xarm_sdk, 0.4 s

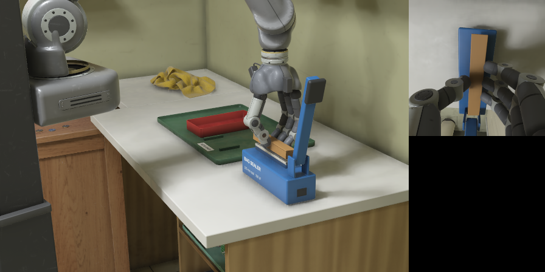R 469 -227 114, 0 0 -100, 97 -24 0, 17, tips 0 -23 175, 30 19 178, 0 18 178, -30 17 178. Camera -497 -1236 590, 57 76 -32, 79 -61 -3
arm.set_servo_cartesian([469.1, -226.8, 113.8, -179.9, 0.0, 76.1])
arm.set_gripper_position(97)
arm.move_thumb(0.0, -22.5, 174.7)
arm.move_index(30.3, 18.8, 177.6)
arm.move_middle(0.0, 18.1, 177.8)
arm.move_ring(-30.3, 17.4, 177.9)

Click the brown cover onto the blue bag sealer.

arm.set_servo_cartesian([467.9, -225.7, 108.6, -180.1, 0.0, 76.4])
arm.set_gripper_position(14)
arm.move_thumb(0.0, 10.5, 158.1)
arm.move_index(30.3, -0.2, 169.7)
arm.move_middle(0.0, -1.8, 169.7)
arm.move_ring(-30.3, -2.4, 169.1)
